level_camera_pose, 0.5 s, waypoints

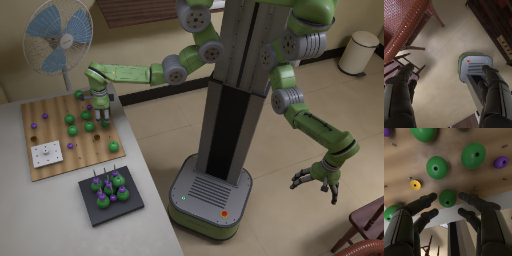R -302 1108 1041, 0 100 0, -14 0 99, 40, tips 18 -28 146, 18 28 146, -18 28 146, -18 -28 146. L 524 1005 645, 0 100 0, -93 0 37, 126, tips 18 74 147, 18 -74 147, -18 -74 147, -18 74 147. Base. Camera 1993, 6 74 67, 100 -8 0
R424777510500600500486500599040t500500500i500500500m500500500r500500500 L631751411500600500407500537126t500500500i500500500m500500500r500500500 B500500500

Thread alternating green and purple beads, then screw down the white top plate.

R425784510500600500486500599027t500507500i500494500m500494500r500506500
